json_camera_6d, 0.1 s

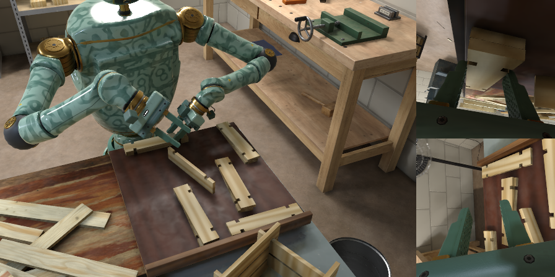R -69 -6 990, 80 57 21, -60 80 10, 36. L -122 -12 1347, -66 72 22, 37 57 -74, 45. Base. Camera 856, 0 -79 -61
{"right": {"position": [-0.069, -0.006, 0.990], "rotation": [0.105, 0.204, -0.973, -0.597, 0.796, 0.103], "gripper": 0.036}, "left": {"position": [-0.122, -0.012, 1.347], "rotation": [0.654, 0.404, 0.640, 0.370, 0.568, -0.736], "gripper": 0.045}, "base": [0.000, 0.000, 0.000]}

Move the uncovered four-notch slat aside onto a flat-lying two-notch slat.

{"right": {"position": [-0.069, -0.006, 0.990], "rotation": [0.105, 0.204, -0.973, -0.597, 0.796, 0.103], "gripper": 0.036}, "left": {"position": [-0.122, -0.011, 1.347], "rotation": [0.655, 0.403, 0.639, 0.371, 0.565, -0.737], "gripper": 0.057}, "base": [0.000, 0.000, 0.000]}
